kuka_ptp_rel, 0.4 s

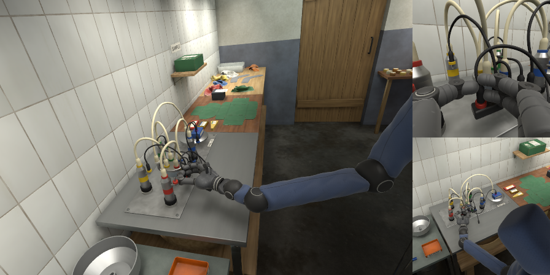R joints 16 4 2 76 43 -4 97, 933 -556 108, 70 -72 -2, -71 -69 -10, 2, tips 0 -16 159, 15 3 160, -15 14 161. Torso joints 938. Base. Camera 883 288 701, -8 -88 -47, -98 15 -12

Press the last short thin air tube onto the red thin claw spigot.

PTP_REL {A1 0.10, A2 -0.10, A3 0.16, A4 -1.11, A5 -0.17, A6 0.76, A7 0.56}
GRIP(0.0)
